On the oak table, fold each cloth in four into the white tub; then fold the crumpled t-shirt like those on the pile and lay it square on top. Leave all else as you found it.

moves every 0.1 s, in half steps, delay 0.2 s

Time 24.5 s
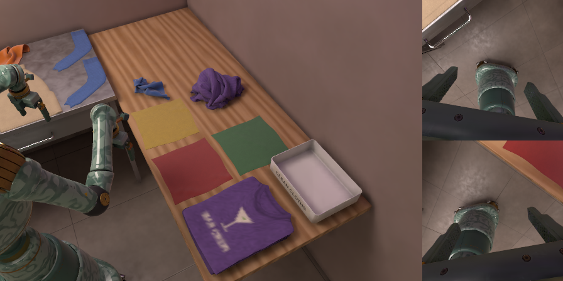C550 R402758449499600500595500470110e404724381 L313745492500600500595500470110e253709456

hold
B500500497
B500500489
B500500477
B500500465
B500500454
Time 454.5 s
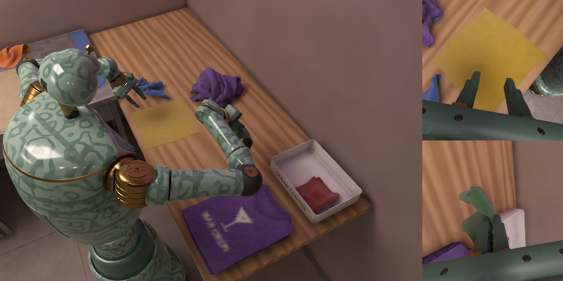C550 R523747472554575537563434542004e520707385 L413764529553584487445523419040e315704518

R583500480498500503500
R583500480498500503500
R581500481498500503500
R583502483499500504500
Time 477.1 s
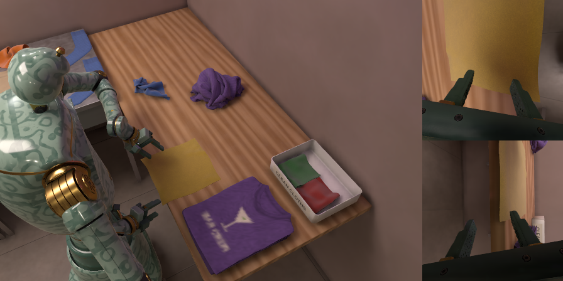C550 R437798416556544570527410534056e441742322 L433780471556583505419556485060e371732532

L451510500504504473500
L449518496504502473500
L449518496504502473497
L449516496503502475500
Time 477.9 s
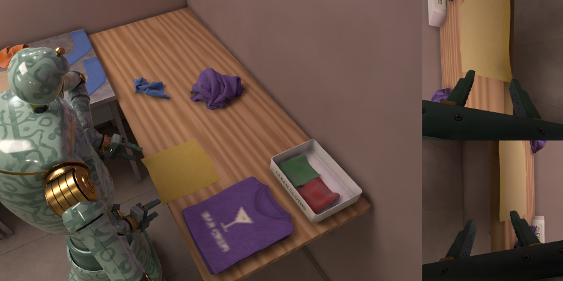C550 R437798416556544570527410534056e441742322 L413785472582556505444583495057e345734535

L498546499501500488500
L511554498501500491500
L511550498502500494500
L507532497500500497500
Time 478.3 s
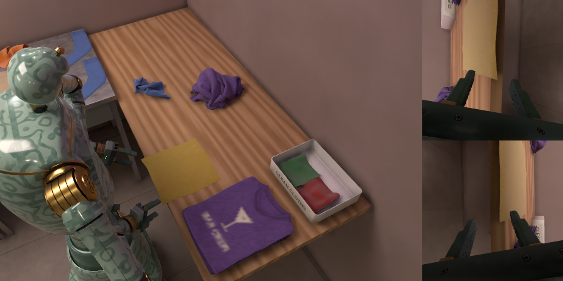C550 R437798416556544570527410534056e441742323 L408792471589546506454589497057e341737532

hold
hold
hold
R509498511500500500497 L512500504500500500497e515498503
R518496523e515504518 L527498507500500500495
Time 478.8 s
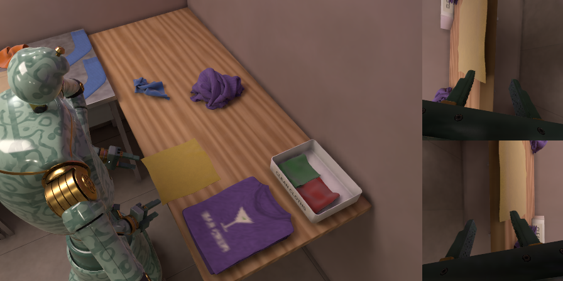C550 R437798416556544570527410534056e441742323 L410798471590544506456590497057e342740529

R525496530e518504523 L536498508
R523498530500500500497 L534498507
R521498529 L531496507
R519496525500500500482 L528494505500500500480
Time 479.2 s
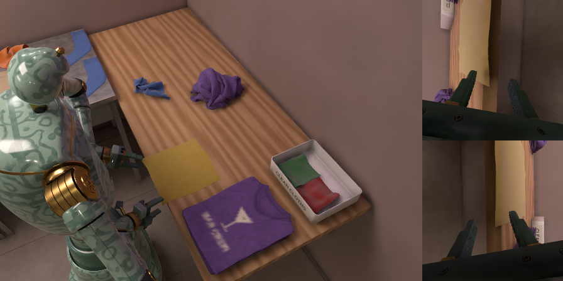C550 R440798420556544570527410534053e444742325 L414798472590544506456590497052e346740530

R512490514 L515490503
R501486498500500500484 L500486500500500500484
R495488494 L490488500
R496490495500500500483 L488494499500500500484
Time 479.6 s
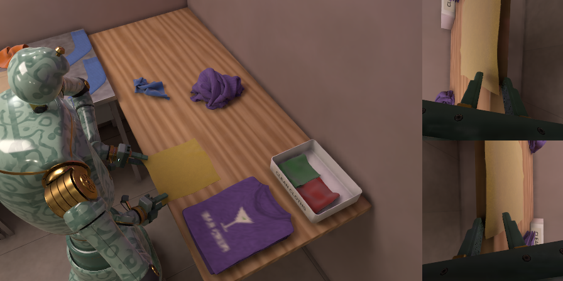C550 R444797425556544570527410534032e445743328 L420797473590544506456590497032e348739530

R495500494 L491500499
R495504494 L491504499
R496500495 L494502501
R498496496 L496498502
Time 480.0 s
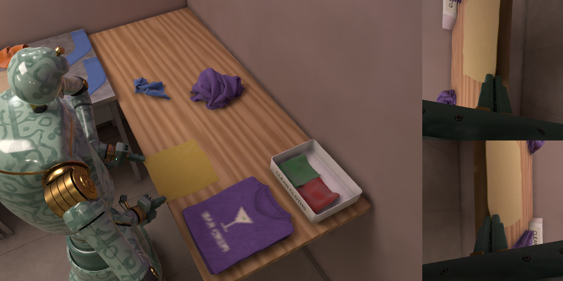C550 R443795424556544570527410534002e445742327 L418795473590544506456590497002e347739531

hold
hold
hold
R509488501495500507500 L504488505496500509500
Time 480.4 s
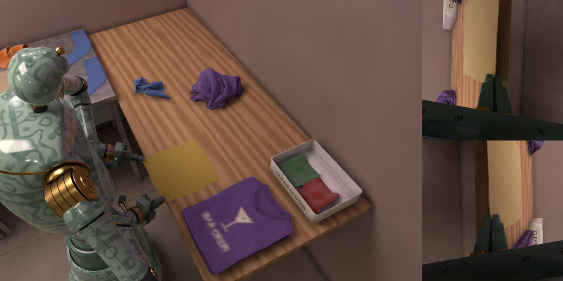C550 R442795423555544571527410534002e445742326 L417795473590544505457590497002e347739531

R515476506491502516500 L511476508493500517500
R520468507488502521500 L516470509490500522500
R517468507488500521500 L515472510490498522500
R517470507490500522500e534472504 L515472510490498522500
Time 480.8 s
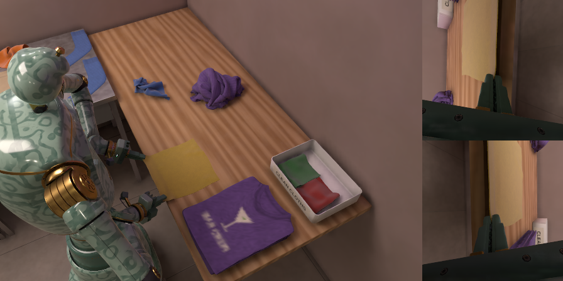C550 R444792424552551569534414538002e447740326 L419792473586551503450586494002e347736533

R520474509490502522500 L516472511488500524500
R523474509487502522500 L519472511488500524500e527462524
R521474508487500522500 L519474511488500524500
R521472508488500524500 L519474511488500524500
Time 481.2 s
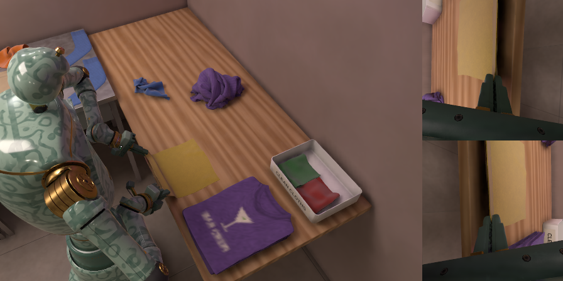C550 R448786426543564564547424544002e453735327 L423786475577564499437576487002e350730538

R520472509488500524500 L518474513488500524500
R522476510484502526500 L520476514489500526500
R525480510483502527500 L522480513488500528500
R526480511485500529500 L522482513487500530500
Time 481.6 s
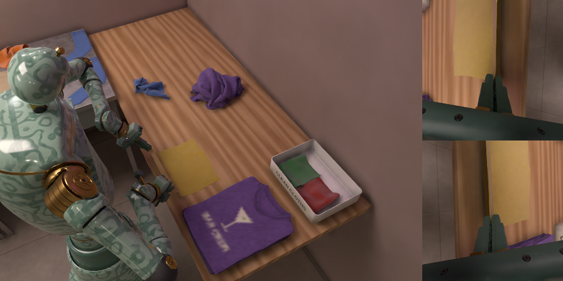C550 R452781428531575558558437551002e460729329 L427781477565575492425563481002e355722542

R526480511485500529500 L522482513485498529500
R526480511485500529500 L522480513485498529500
R526480511485500529500 L522482513487500530500
R526486511485500529500 L524486514487500530500
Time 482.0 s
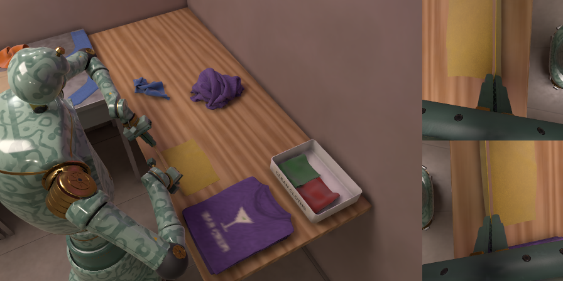C550 R457777431515586549569456557002e467722334 L432777480549586484414545475002e362713545

R528492512486502527500 L526492516486500527500
R530494513487502525500 L527494517486500527500
R531494515486500524500 L527494517486500527500
R531492515484500526500 L527494517489500526500
